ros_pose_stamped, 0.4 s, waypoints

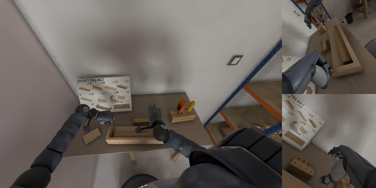R 434 -243 1013, 40 -14 -90, 85 -31 43, 81, tips 15 -2 124, 21 94 126, 4 95 125, -12 95 122, -27 92 108. L 521 24 937, 1 -1 -100, 15 99 -1, 0, tips 21 -44 81, 19 -40 121, 6 -43 75, -10 -40 66, -22 -39 60. Base. Camera 118 -35 1604, 63 -28 -72, -41 -91 0
right_pose: {position: {x: 0.4336, y: -0.2426, z: 1.0134}, orientation: {x: 0.799, y: 0.559, z: 0.127, w: 0.179}}
right_gripper: {position: 0.0813}
right_thumb: {thumb_x: 0.0150, thumb_y: -0.0017, thumb_z: 0.1245}
right_index: {index_x: 0.0211, index_y: 0.0942, index_z: 0.1256}
right_middle: {middle_x: 0.0040, middle_y: 0.0950, middle_z: 0.1255}
right_ring: {ring_x: -0.0123, ring_y: 0.0955, ring_z: 0.1218}
right_little: {little_x: -0.0265, little_y: 0.0924, little_z: 0.1079}
left_pose: {position: {x: 0.5214, y: 0.0244, z: 0.9374}, orientation: {x: 0.075, y: 0.997, z: -0.005, w: 0.006}}
left_gripper: {position: 0.0000}
left_thumb: {thumb_x: 0.0215, thumb_y: -0.0442, thumb_z: 0.0806}
left_index: {index_x: 0.0187, index_y: -0.0396, index_z: 0.1209}
left_middle: {middle_x: 0.0060, middle_y: -0.0435, middle_z: 0.0745}
left_ring: {ring_x: -0.0104, ring_y: -0.0403, ring_z: 0.0659}
left_little: {little_x: -0.0221, little_y: -0.0390, little_z: 0.0595}
base: {forward: 0.0000, left: 0.0000, turn_left: 0.000}

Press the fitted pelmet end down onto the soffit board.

right_pose: {position: {x: 0.4371, y: -0.2413, z: 1.0125}, orientation: {x: 0.799, y: 0.560, z: 0.125, w: 0.179}}
right_gripper: {position: 0.0719}
right_thumb: {thumb_x: 0.0150, thumb_y: -0.0110, thumb_z: 0.1235}
right_index: {index_x: 0.0154, index_y: 0.1044, index_z: 0.1241}
right_middle: {middle_x: 0.0055, middle_y: 0.0480, middle_z: 0.0915}
right_ring: {ring_x: -0.0108, ring_y: 0.0440, ring_z: 0.0897}
right_little: {little_x: -0.0221, little_y: 0.0496, little_z: 0.0970}
left_pose: {position: {x: 0.5201, y: 0.0338, z: 0.9160}, orientation: {x: 0.074, y: 0.997, z: 0.002, w: 0.000}}
left_thumb: {thumb_x: 0.0208, thumb_y: -0.0446, thumb_z: 0.0803}
left_index: {index_x: 0.0155, index_y: -0.0587, index_z: 0.1272}
left_middle: {middle_x: 0.0060, middle_y: -0.0435, middle_z: 0.0744}
left_ring: {ring_x: -0.0104, ring_y: -0.0404, ring_z: 0.0659}
left_little: {little_x: -0.0219, little_y: -0.0391, little_z: 0.0594}
base: {forward: 0.0000, left: 0.0000, turn_left: 0.001}
